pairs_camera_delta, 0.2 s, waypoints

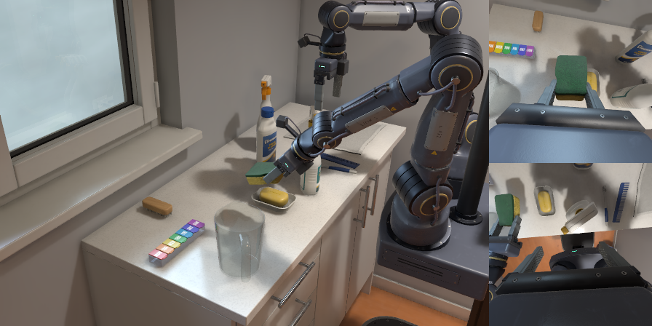R 229 -176 1384, 0 88 47, 53 -40 75, 110. L 80 26 1327, -50 46 74, 56 -47 68, 51. Camera 813, 0 -88 -47

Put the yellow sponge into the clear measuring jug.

R: rotation rx=+0.0 ry=+0.0 rz=+0.1 | L: position x=-12 y=-6 z=-43 rotation rx=-4.5 ry=+4.0 rz=-5.3 grip=-2
